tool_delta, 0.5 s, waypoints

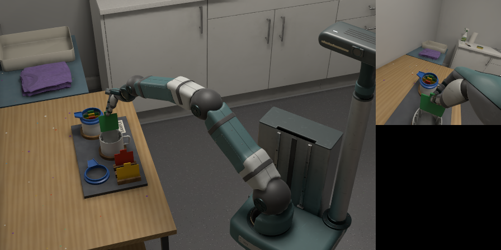R -330 1294 1730, -46 88 -11, -19 3 98, 0, tips 15 40 125, 16 55 126, 6 45 64. Base. Camera 1496, -1 62 78, 100 2 0

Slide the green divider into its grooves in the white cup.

R495504510499501500500t501508497i501492497m500500500 B500500500
